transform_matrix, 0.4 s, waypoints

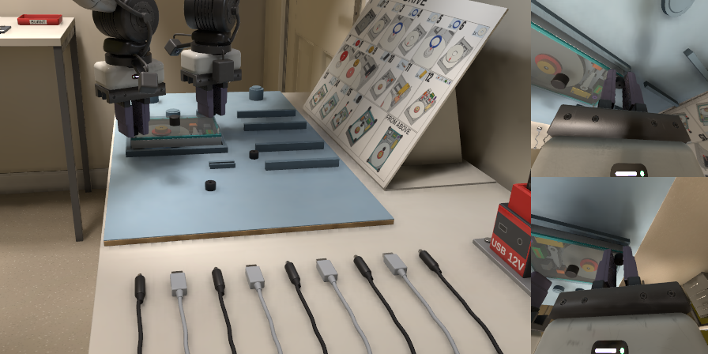R -75 -10 57, 0 0 -100, -78 -63 0, 14. L 38 112 56, 0 0 -100, 78 63 0, 14. Base. Camera 144 -859 347, 0 92 -40, 100 2 3
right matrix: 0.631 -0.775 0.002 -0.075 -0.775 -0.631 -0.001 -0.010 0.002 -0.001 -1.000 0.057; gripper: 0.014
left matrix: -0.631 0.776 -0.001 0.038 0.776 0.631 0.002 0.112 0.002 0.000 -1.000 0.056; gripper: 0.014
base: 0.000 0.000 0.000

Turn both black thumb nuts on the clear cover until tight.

right matrix: 0.213 -0.977 0.001 -0.075 -0.977 -0.213 -0.002 -0.009 0.002 -0.001 -1.000 0.057; gripper: 0.000
left matrix: -0.213 0.977 0.001 0.037 0.977 0.213 0.001 0.113 0.001 0.001 -1.000 0.056; gripper: 0.000
